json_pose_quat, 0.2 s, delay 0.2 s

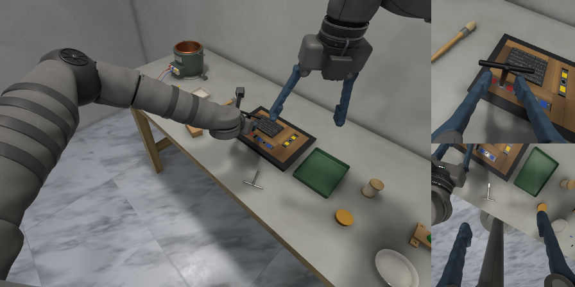R 472 -136 1118, 0 0 -100, 3 -100 0, 124. L 684 -25 886, 71 -27 -65, -36 -93 -1, 42. Camera 98 10 1425, 66 9 -75, 13 -99 0
{"right": {"position": [0.472, -0.136, 1.118], "rotation": [0.001, -1.000, -0.015, 0.000], "gripper": 0.124}, "left": {"position": [0.684, -0.025, 0.886], "rotation": [0.075, 0.892, -0.170, 0.413], "gripper": 0.042}}

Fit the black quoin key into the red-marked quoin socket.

{"left": {"position": [0.628, -0.003, 0.927], "rotation": [0.069, 0.908, -0.172, 0.375]}}
